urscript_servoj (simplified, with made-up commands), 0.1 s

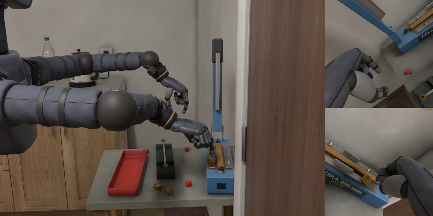R joints 89 23 -101 98 -149 82 -81, 637 -72 101, 30 -8 -95, 92 -22 31, 0, tips 27 76 99, 14 73 126, 7 43 73, -10 40 66, -21 39 58. L joints 87 57 -82 95 72 -61 28, 621 276 151, 0 0 -100, -97 24 0, 19, tips 15 -23 125, 15 -70 126, 6 -43 74, -10 -41 66, -22 -39 59. Torso joints 679. Base. Camera 375 -1163 525, 13 96 -24, 99 -14 -2
right: servoj([1.5474, 0.4054, -1.7712, 1.7081, -2.5950, 1.4392, -1.4173])
right: rq_move(255)
right: set_thumb([0.027, 0.076, 0.099])
right: set_index([0.014, 0.073, 0.126])
right: set_middle([0.007, 0.043, 0.073])
right: set_ring([-0.010, 0.040, 0.066])
right: set_little([-0.021, 0.039, 0.058])
left: servoj([1.5127, 0.9895, -1.4380, 1.6602, 1.2564, -1.0724, 0.4924])
left: rq_move(206)
left: set_thumb([0.015, -0.023, 0.125])
left: set_index([0.015, -0.070, 0.126])
left: set_middle([0.006, -0.043, 0.074])
left: set_ring([-0.010, -0.041, 0.066])
left: set_little([-0.022, -0.039, 0.059])
set_torso([0.679])
set_base([0.000, 0.000, 0.0000])

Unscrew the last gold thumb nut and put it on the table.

right: servoj([1.5376, 0.3609, -1.7489, 1.6499, -2.5577, 1.5033, -1.3757])
right: set_thumb([0.023, 0.061, 0.112])
right: set_index([0.016, 0.068, 0.126])
right: set_middle([0.007, 0.044, 0.074])
right: set_ring([-0.010, 0.041, 0.065])
right: set_little([-0.021, 0.039, 0.059])
left: servoj([1.5116, 0.9903, -1.4379, 1.6573, 1.2586, -1.0701, 0.4888])
left: rq_move(205)
left: set_ring([-0.010, -0.041, 0.065])
left: set_little([-0.021, -0.039, 0.059])
set_base([0.000, 0.000, 0.0005])
